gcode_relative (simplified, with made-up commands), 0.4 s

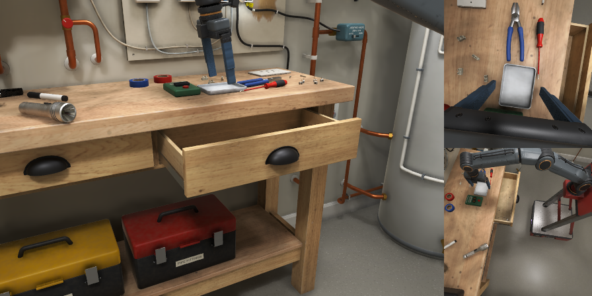R 849 131 905, 0 -17 -98, -100 0 0, 122. Camera -129 597 1098, 84 -40 -37, -43 -90 -1

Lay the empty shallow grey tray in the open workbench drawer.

G91 G1 X-0.5 Y-0.1 Z-22.2
